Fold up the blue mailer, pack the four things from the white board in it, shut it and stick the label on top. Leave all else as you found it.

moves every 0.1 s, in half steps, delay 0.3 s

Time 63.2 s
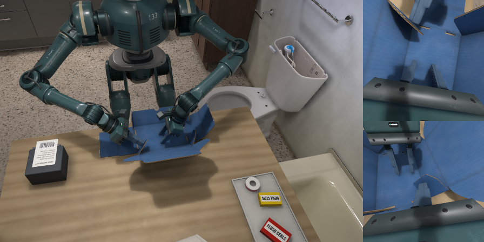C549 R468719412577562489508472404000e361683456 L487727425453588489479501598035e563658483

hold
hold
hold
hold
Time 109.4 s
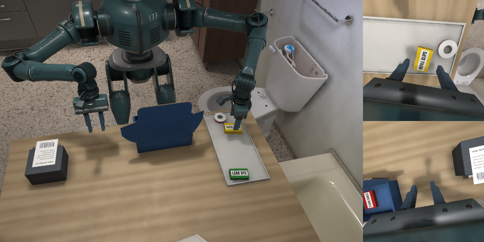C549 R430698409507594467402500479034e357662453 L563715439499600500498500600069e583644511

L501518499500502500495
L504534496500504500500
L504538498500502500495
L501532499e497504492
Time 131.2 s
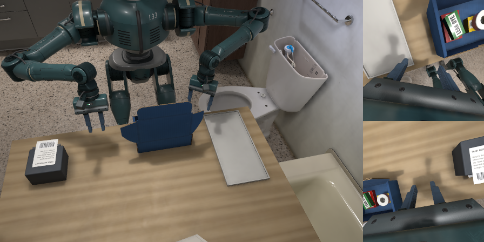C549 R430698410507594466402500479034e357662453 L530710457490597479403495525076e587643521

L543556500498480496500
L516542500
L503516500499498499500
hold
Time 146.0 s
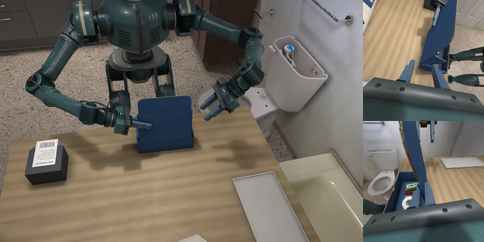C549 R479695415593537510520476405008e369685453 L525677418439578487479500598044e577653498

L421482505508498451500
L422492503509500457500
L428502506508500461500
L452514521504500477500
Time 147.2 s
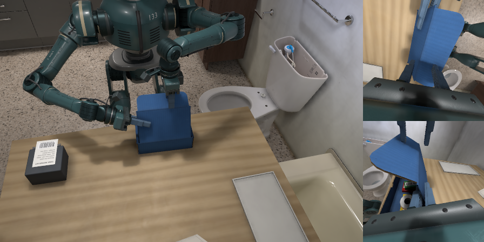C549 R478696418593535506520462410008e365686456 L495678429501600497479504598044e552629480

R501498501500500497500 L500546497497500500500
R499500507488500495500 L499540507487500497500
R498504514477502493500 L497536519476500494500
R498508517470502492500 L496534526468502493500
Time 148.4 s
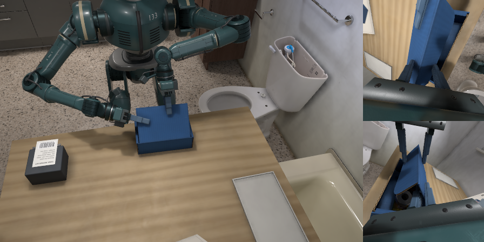C549 R476701424596525492514425435008e359692464 L494697436511588453482548586046e559633483

R499516510471500490500 L498536511471500493500
R500508506483500493500 L499524507484500497500
R500502503
hold
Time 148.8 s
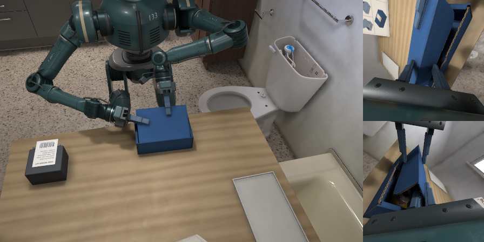C549 R476705426597518487510411456008e358698470 L493704439515572433485569571046e556637480

R500498500501502499500
hold
hold
hold
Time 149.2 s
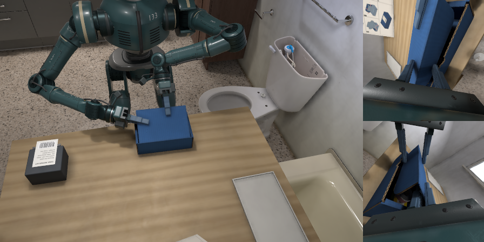C549 R476706427598516486509408461008e358701473 L493705439515569429486573567046e555639478

hold
R503496500
R503494500
R503494500500500497500
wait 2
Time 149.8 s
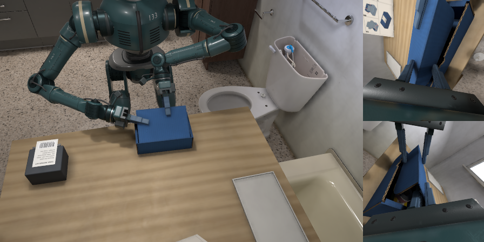C549 R476706427598516486510409461008e358701473 L493705439515569429486573567046e555639479

R497492500501500496520 L499508501501500501503
R492488500
R469488505 L500506500503500500500
R447492509
R435494509
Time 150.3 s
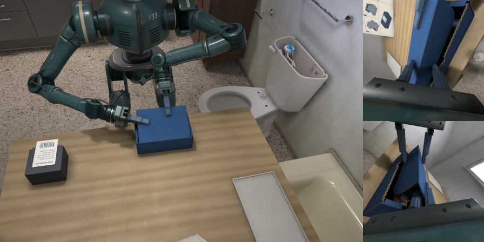C549 R476705427598516486509409461011e358700473 L493705439515569429486573567049e555639478

R437492508
R437492508
R434490508501500501500 L501504501504500501500
R419478498505504510500e441434528 L503506503516502503500
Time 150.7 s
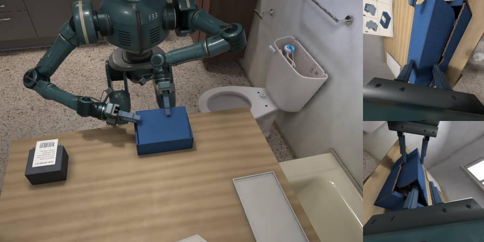C549 R466703428598515486508408460028e351698479 L493706439515569429486572568049e555639478

R402466487508510518500 L503508505526504504500
R390472482513522533500 L502508507532504507500e518484516
R386488481518534546500 L500508508534504506500
R384498480518542548500 L500506506534502506500
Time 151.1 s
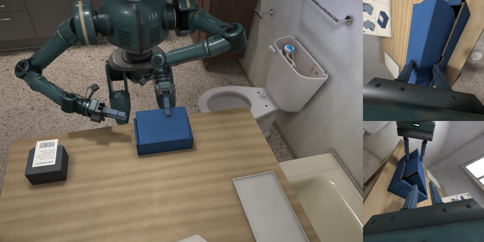C549 R451699429597518485510409459028e340690486 L493706439514573433486569571049e556639479

R384500480515544546500 L500508506534500506500
R390500482509546541500e518316534 L500508506532500507500
R401498485506544535500e547322523 L500510506527500505500
R410498487503542530500 L500512506524500506500
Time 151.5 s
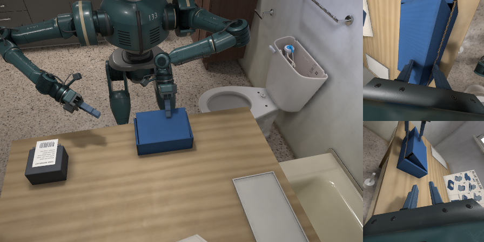C549 R426696425582547468524420445028e328653493 L493707441509587451485549586049e559637482

R420500488499538526500 L499514504521500503500
R424500489497536524500e637352469 L500516503519500503500
R427502486496536520500e620402467 L500518503516500503500
R427508480491536519500e576454469 L501520501511500502500
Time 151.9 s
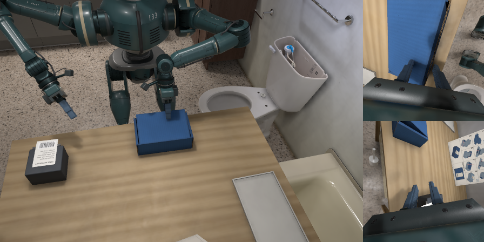C549 R404695422552568449524430433028e337614497 L493709442505595471484530594049e559638482

R428516479490536520500e535488470 L500520500
R446534479492528515500e503516460 L500514500
R475554477496514507500e480542445
R493550481e477542453 L500506500503500500500
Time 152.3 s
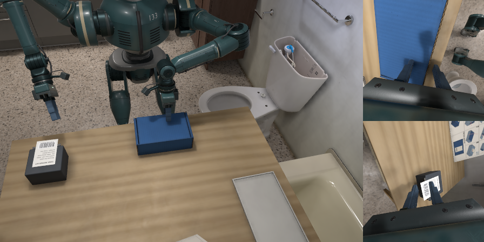C549 R389696419526572435516431430028e360592491 L493712443503598482483518597049e559640481

R500526492e487522478
Re497506497
hold
hold
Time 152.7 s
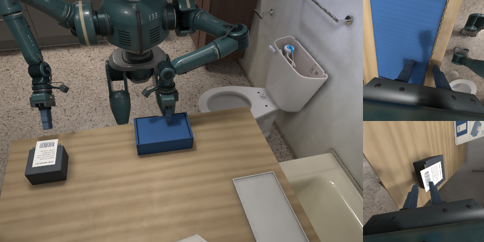C549 R382705415513570430513429431028e358598481 L493713443503598483483518597049e559641481

hold
R501500499
hold
R500502497
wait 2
R500502497500500500494 L500500500500500500494
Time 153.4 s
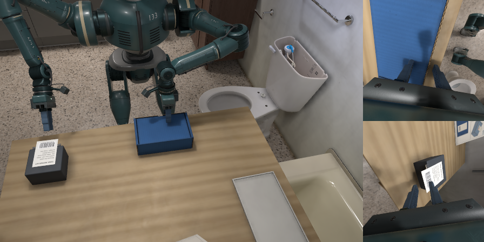C549 R382705414513570430513429431028e358599481 L493713443503598483483518597049e559641481

R498514485e485518490 L500472500
R495524469500498500500e476534482 L507440498501500501494
R498522463500498500494e487530475 L530428487506500508494
R505514464e501520474 L561438477509500514494
R508508470500500500494 L586450467511500521494
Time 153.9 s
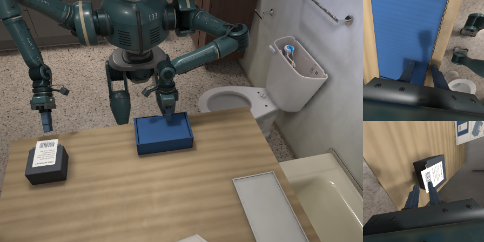C549 R382707413513570430513429431022e357601480 L493711443503598483483518597043e559640481

R504504480 L597462463513500522496
R503498479500500500497 L601468459513500522500
R503496479 L594474460511500521500
R501490477494498500497 L561484474508500512500
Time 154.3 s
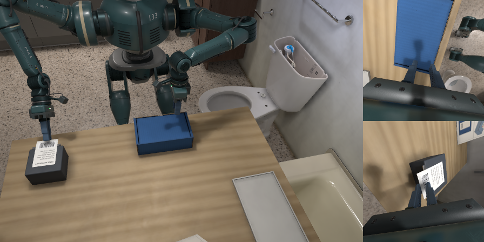C549 R382710407513571431513430430011e356606475 L504698438494599488482511598031e568637490

R502492483
R500490497499500499497
R501486499 L499500501500500500500
R503488497
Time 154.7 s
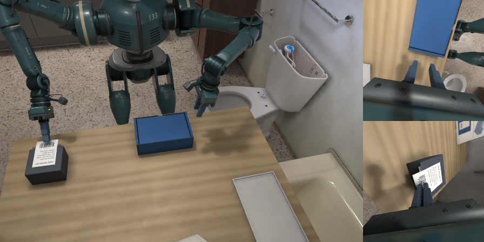C549 R383709404513571431514430430002e357605474 L523692431479598496481500598030e575641497

R500492497
hold
R500500500
hold
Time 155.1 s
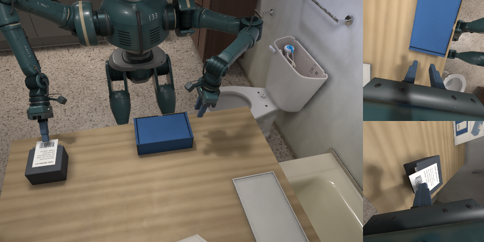C549 R383707403513570430513429431000e358604475 L523692431479598496481500598030e575641497

R500498500
R500482500
R500464503e500478527
R499450510e502468542
